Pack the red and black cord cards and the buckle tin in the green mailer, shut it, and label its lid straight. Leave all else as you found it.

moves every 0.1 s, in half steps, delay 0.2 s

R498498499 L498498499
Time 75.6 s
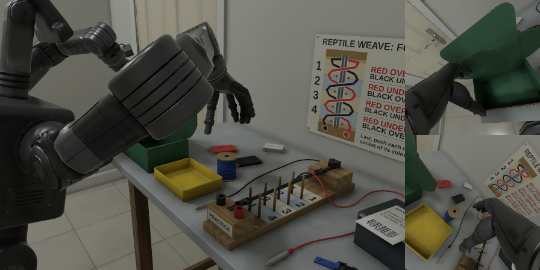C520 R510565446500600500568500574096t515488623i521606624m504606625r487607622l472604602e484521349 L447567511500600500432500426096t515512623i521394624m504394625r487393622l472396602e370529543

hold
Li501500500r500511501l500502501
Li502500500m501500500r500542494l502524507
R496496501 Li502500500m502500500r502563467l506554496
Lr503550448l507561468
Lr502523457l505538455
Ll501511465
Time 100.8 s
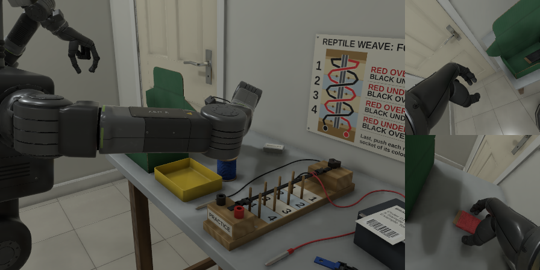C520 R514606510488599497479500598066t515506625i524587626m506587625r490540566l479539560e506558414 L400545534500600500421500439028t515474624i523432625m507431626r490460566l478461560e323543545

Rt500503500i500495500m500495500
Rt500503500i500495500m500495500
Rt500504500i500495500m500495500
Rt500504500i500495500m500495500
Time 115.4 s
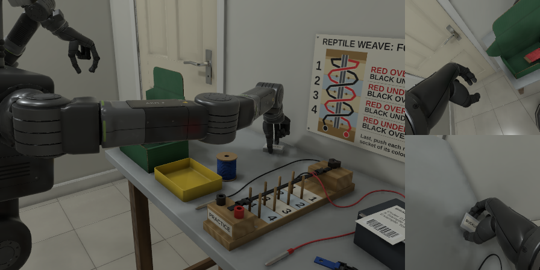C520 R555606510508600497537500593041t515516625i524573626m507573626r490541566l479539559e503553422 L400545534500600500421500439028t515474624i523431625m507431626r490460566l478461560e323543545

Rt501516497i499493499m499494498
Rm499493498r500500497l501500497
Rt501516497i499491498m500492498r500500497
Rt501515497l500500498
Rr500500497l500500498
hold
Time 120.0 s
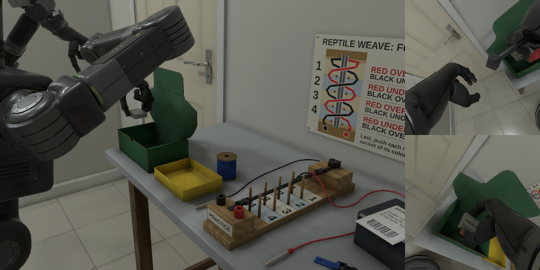C520 R445575510505600492583500556039t515518624i524572625m507572625r490542556l478541551e478512445 L400545535500600500421500439028t515474624i523432625m507431626r490460566l478461560e323543545

hold
R504516499
R510538503
R513562504e507532512
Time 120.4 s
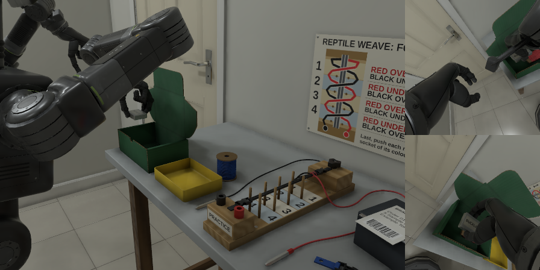C520 R445575511505600493583500556039t515518624i524572625m507572625r490542556l478541551e478512446 L400545534500600500421500439028t515474624i523431625m507431626r490460566l478461560e323543545

R515574506e504534516
R512580503e506540514
R506576502e501540517
R502566499
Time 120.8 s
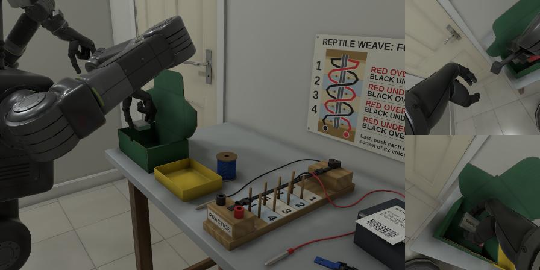C520 R447586512505600493583500556039t515518624i524572625m507572625r490542556l478541551e479518448 L400545534500600500421500439028t515474624i523432625m507431626r490460566l478461560e324543545

R501554498
R501542498
R501530498t501512498i500494499m499494498r500501500
R501516498t500504500i500498500m500498500
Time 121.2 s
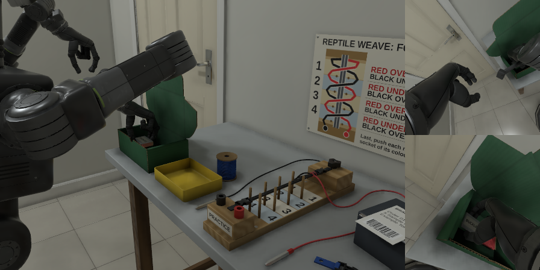C520 R448601513505600493583500556039t515518624i524572625m507572625r490542556l478541551e480525451 L400545534500600500421500439028t515474624i523432625m507431626r490460566l478461560e323543545

Rt500499500i500501500m500501500r500499500
Rt500499500i500501500r500499500
Rt500499500i500502500m500502500
Rt500498500i500503500m500503500
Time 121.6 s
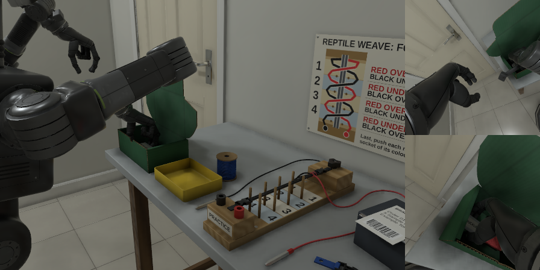C520 R448605513505600493583500556042t515516625i524573626m507573625r490542557l478541551e479528452 L400545534500600500421500439028t515474624i523432625m507431626r490460566l478461560e323543545

R501498496t500497500i500503500m500503500
Rt500498500i500503500m500503500r500500501l500500501
Rt500501500i500503500m500502500r500498503
Rm500502500r500499506l501498505
Rr500499504l500499504
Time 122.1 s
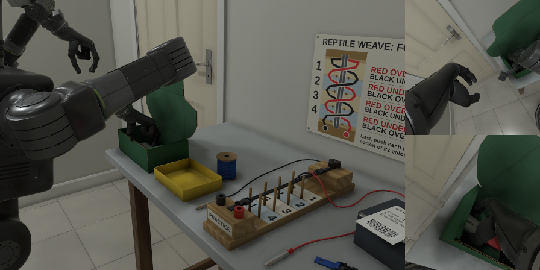C520 R448605513505600493583500556048t515513624i524577626m507577625r490542557l478541552e480528452 L400545534500600500421500439028t515474624i523432625m507431626r490460566l478461560e323543545

Rr500500503l500499502
Rr500500502l500500502
Rr500500502
Rr500500502
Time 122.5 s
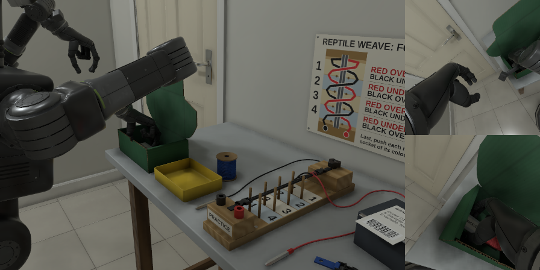C520 R448605513505600493583500556048t515515624i524579626m507579625r490540563l478540557e480528452 L400545534500600500421500439028t515474624i523432625m507431626r490460566l478461560e323543545

Rr500500502l500500502
R499488498r500500502
R499470498499500502500
R501450498
R501432498l501499501e500460485
R497420495e496452484
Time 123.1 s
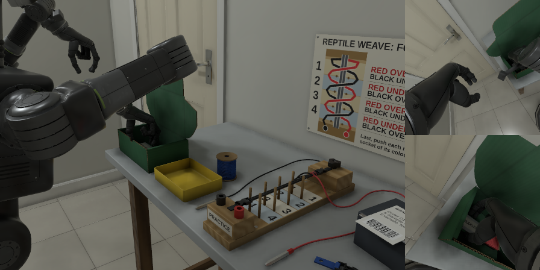C520 R448600513504600493583501556048t515515624i524579626m507579625r490540566l478540559e480526451 L400545534500600500421500439028t515474624i523432625m507431626r490460566l478461560e323543545

R492412491e493450481
R491410481502500501500t500506500i500494500m500494500
R495406465504500501500t500511500i500489500m500489500
R504414449505500504500t500504499i499498499m500498499l500500499
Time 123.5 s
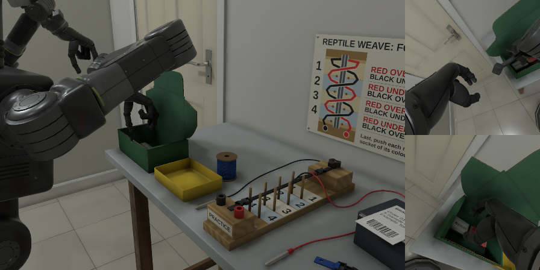C520 R447586512504600493583500556048t515515625i524578626m507578625r490540566l479539560e480518448 L400544534500600500421500439028t515474624i523431625m507431626r490460566l478461560e323543545

R516422438509500507500t500501500i500498500m500499500
R517438438509500507500t500503500i500496500m500497500
R514454452507500506500t500503500i500496500e525478447
R508472471t500504500i500496500l500500501e511484468
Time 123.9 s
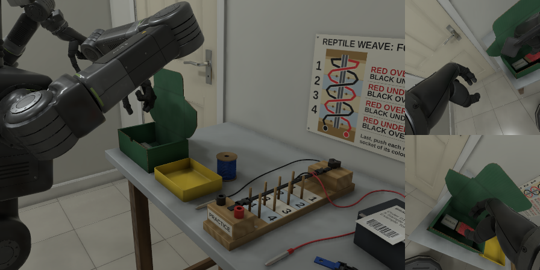C520 R449568501501600499583500556034t515522624i524571626m507572625r490540566l479539559e486509434 L400545534500600500421500439028t515474624i523431625m507431626r490460566l478461560e323543545

R504486487t500505499i500497499m500498499l500501500
Rt500501500i500499500m500499500l500500501
Rt500503500i500498500m500498500l501500500
Rt501506499i499497500m499496499r500500498l501500498
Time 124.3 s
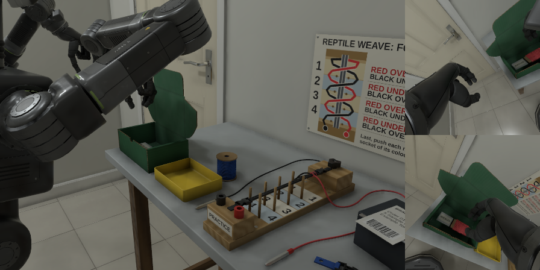C520 R450565497499600500583501556025t515527624i524567625m507568625r490540566l478539559e488507430 L400545534500600500421500439028t515474624i523432625m507431626r490460566l478461560e323543545

Rt500499500i500501500m499500500r500501500l501500500
Rm500502500r500500501
Rr500500501l500500501
R501500496
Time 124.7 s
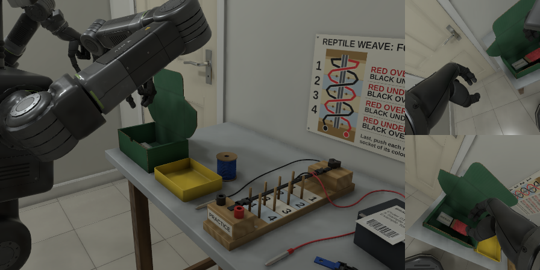C520 R450565497499600500583501556022t515529624i523566625m506566625r490540565l479539559e488507430 L400545534500600500421500439028t515474624i523432625m507431626r490460566l478461560e323543545

hold
hold
hold
B499501499
B494505494
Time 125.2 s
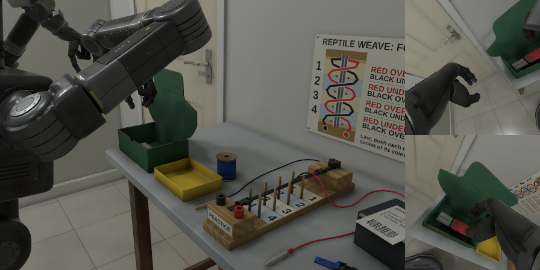C520 R450565497499600500583501556026t515526624i524568625m506568625r490540566l479539560e488507430 L400545534500600500421500439028t515474624i523431625m507431626r490460566l478461560e323543545

B484514484
B473525472
B464535462
B459540457
